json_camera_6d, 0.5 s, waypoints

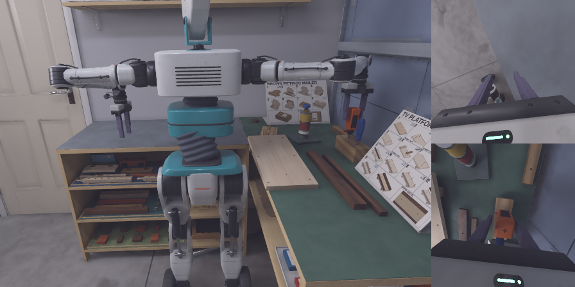R 658 -127 1292, 2 93 37, 100 -3 2, 62. L -484 -55 1438, 2 93 36, 21 -36 91, 60. Base. Camera 542, -2 -93 -36
{"right": {"position": [0.658, -0.127, 1.292], "rotation": [-0.028, -0.373, 0.928, 0.999, -0.028, 0.019], "gripper": 0.062}, "left": {"position": [-0.484, -0.055, 1.438], "rotation": [-0.978, -0.059, 0.201, 0.209, -0.358, 0.910], "gripper": 0.060}, "base": [0.000, 0.000, 0.000]}

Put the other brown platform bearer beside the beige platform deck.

{"right": {"position": [0.666, -0.221, 1.285], "rotation": [-0.028, -0.372, 0.928, 0.999, -0.028, 0.019], "gripper": 0.065}, "left": {"position": [-0.484, -0.055, 1.438], "rotation": [-0.977, -0.051, 0.208, 0.213, -0.363, 0.907], "gripper": 0.060}, "base": [-0.001, 0.000, -0.001]}
